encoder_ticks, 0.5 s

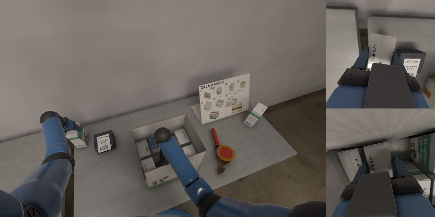R joints -32 8 90 0 -82 14, 481 36 164, 25 15 -96, 32 -95 -7, 70. L joints 37 35 48 7 -69 -27, 582 556 157, 27 5 -96, 19 -98 0, 63. Torso joints 836. Base. Head 0 52. Camera 105 0 975, 62 0 -78, 0 -100 0
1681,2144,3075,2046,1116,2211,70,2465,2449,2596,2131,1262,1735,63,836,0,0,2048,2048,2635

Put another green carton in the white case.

1681,2130,3136,2047,1072,2211,70,2462,2428,2689,2118,1180,1748,53,836,0,0,2048,2048,2634
